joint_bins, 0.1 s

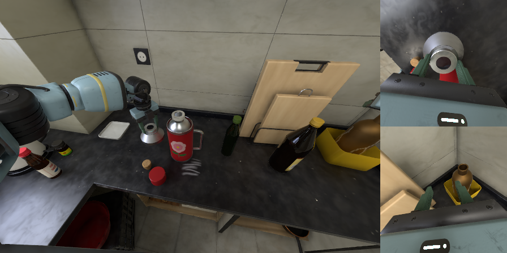R joints 75 78 -35 100 36 -72 -123, 573 -622 327, 67 -54 -51, -62 -78 1, 55. L joints 122 26 -110 64 -77 77 83, 633 220 145, 1 0 -100, 73 -68 1, 62. Torso joints 419. Base. Head 3 43. Camera 190 4 572, 73 3 -68, 5 -100 0

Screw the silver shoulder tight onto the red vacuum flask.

127 128 128 141 127 124 132 127 135 128 130 130 131 135 143 119 128 128 128 128 128 128
